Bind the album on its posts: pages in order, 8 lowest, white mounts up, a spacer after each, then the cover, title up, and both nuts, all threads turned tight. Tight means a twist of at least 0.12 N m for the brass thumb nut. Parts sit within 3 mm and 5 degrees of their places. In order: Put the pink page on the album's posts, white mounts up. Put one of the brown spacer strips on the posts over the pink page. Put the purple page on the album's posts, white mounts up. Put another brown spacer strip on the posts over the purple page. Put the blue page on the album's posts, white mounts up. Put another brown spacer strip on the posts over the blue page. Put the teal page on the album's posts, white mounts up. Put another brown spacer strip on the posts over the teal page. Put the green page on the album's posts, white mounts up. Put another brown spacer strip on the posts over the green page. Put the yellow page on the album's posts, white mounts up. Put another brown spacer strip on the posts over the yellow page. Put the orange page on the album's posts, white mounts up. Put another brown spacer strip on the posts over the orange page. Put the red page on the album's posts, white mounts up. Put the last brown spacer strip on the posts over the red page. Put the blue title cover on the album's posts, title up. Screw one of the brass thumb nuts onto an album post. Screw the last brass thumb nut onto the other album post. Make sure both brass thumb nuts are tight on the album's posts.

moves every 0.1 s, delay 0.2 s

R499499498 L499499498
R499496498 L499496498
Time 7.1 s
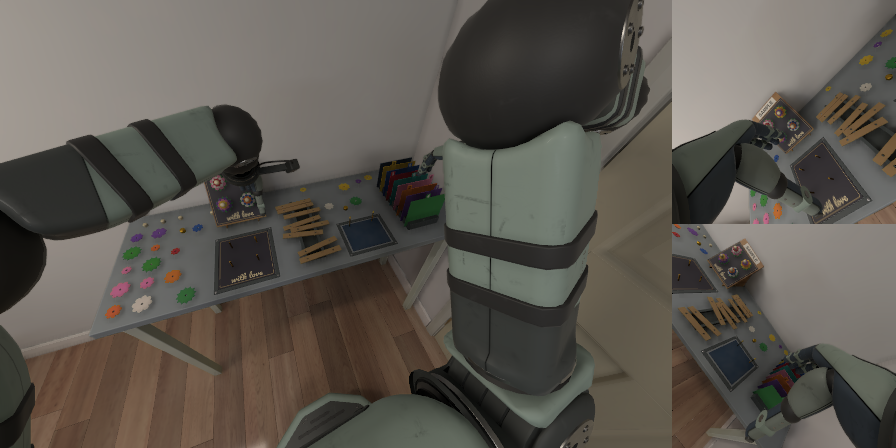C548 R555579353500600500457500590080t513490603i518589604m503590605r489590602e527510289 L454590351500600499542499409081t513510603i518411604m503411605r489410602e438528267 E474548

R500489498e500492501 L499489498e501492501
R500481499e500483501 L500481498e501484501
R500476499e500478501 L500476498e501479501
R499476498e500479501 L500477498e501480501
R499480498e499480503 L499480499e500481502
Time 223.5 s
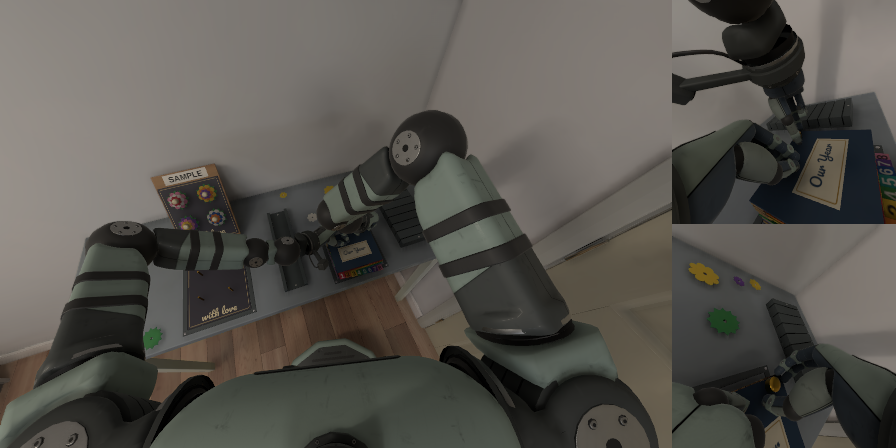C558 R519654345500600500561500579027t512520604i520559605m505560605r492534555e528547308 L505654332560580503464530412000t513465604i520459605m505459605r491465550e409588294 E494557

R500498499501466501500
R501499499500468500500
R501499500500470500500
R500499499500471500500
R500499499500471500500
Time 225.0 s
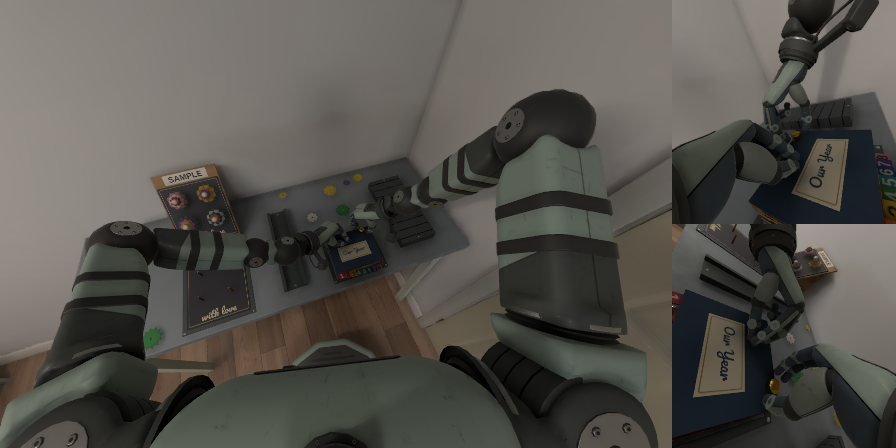C558 R519653345500600500408500538027t512520604i520559605m505560605r492534555e560544310 L505654332560580503464530412000t513465604i520459605m505459605r491465550e409588294 E494557

R500500498500449500500
R500500497500447500500
R500500498500447500500
R500500498500447500500
R500500498500448500500
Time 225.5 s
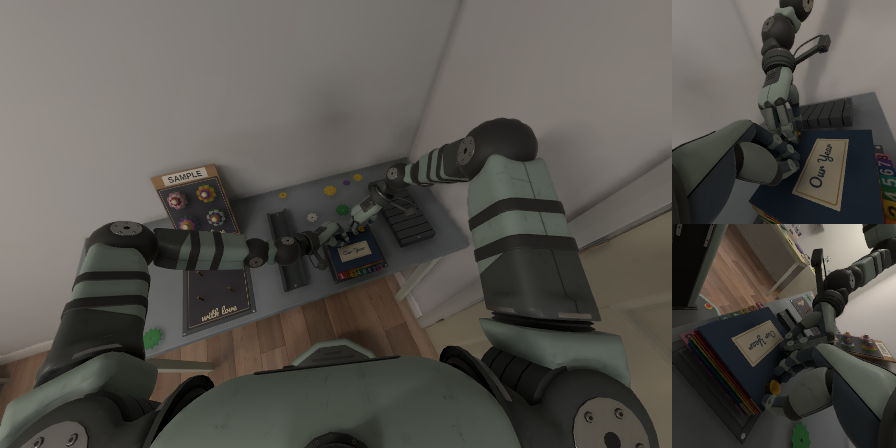C558 R519653345500600500413500451027t512520604i520559605m505560605r492534555e553556314 L505654332560580503464530412000t513465604i520459605m505459605r491465550e409588294 E494557

R501500498500449500500
R501500498500449500500e474527498
R501500498500447500500 Lt500497499
R500499498500450500500
R500500498500461500500
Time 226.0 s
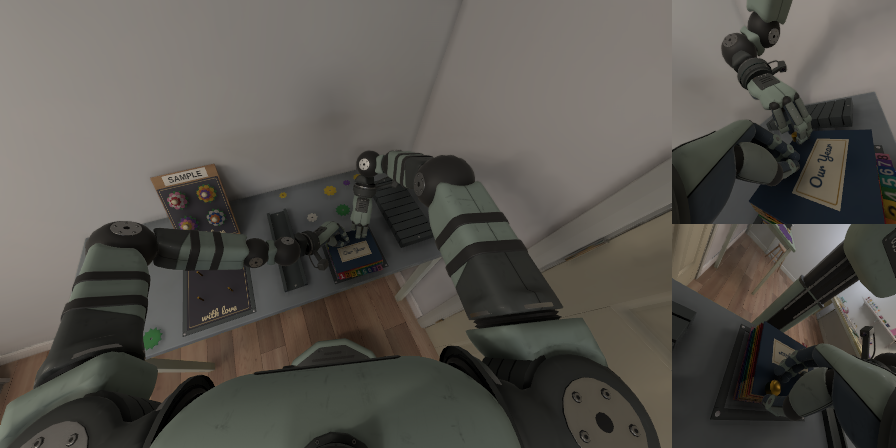C558 R519654344500600500489500401027t512520604i520559605m505560605r492534555e542572315 L505654332560580503464530412000t513465604i520459605m505459605r491465550e409588293 E494557

R501500498501474500500
R502500498501488500500
hold
R501499498500500500500
hold
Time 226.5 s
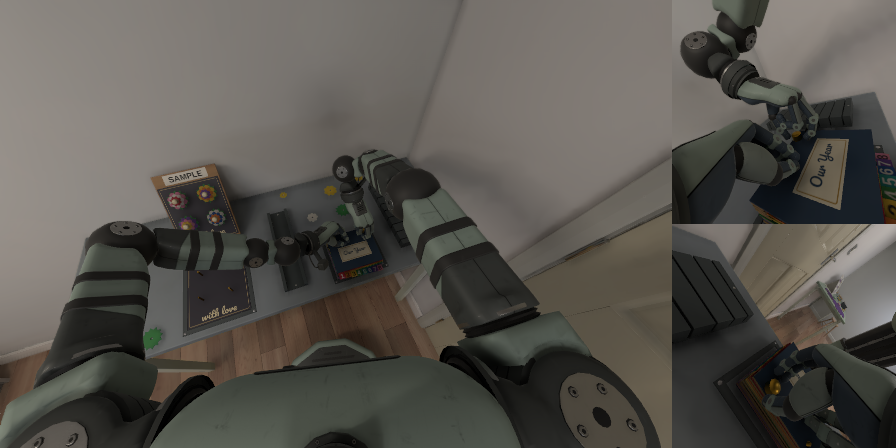C558 R519654345500600500548500412027t512520604i520559605m505560605r492534555e532577313 L506654332560580503464530412000t513465604i520459605m505459605r491465550e409588294 E494557

Rt500503500i500497500m500497500
Rt500505500i500495500m500495500 L500500499
R501500499t500505500
R501500499501499500500t500504500i500495500m501495500 L500501499
R501500499t500499500i500495500m501495500 L500502499
